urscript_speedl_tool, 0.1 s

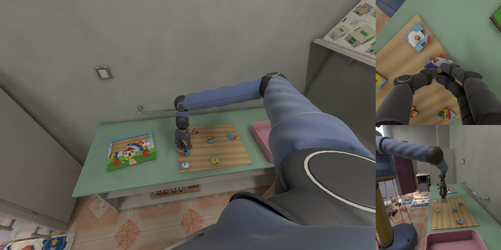R -31 823 595, 1 100 0, -82 0 57, 0, tips 0 -12 176, 15 13 179, -15 5 176. Base. Head -31 45. Camera 901, 0 71 70, 100 0 0

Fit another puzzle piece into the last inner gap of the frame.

speedl(in_tool([0.097, 0.267, -0.001, -0.01, -0.04, -1.06]), a=5)
rq_move(255)
set_thumb([0.000, 0.000, 0.000])
set_index([0.000, 0.000, 0.000])
set_middle([0.000, 0.000, 0.000])
set_base([0.000, 0.000, 0.00])
set_head([0.00, 0.00])
